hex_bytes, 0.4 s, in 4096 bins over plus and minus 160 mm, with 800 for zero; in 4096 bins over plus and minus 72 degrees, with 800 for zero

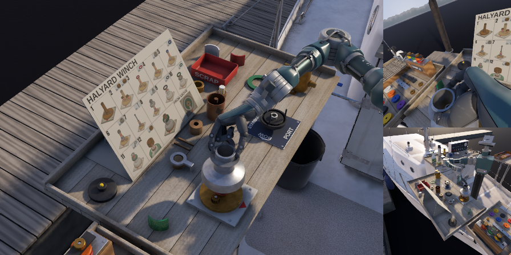R 100 893 803, -17 58 -80, -98 -1 20, 31, tips 17 15 125, 17 77 125, 7 45 63, -10 43 55, -22 42 51. Base. Camera 1094, 1 71 71, 100 -1 0

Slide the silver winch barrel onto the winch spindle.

76F8078608007F27FFD61800800800800800800800800800800800800800800800800800800
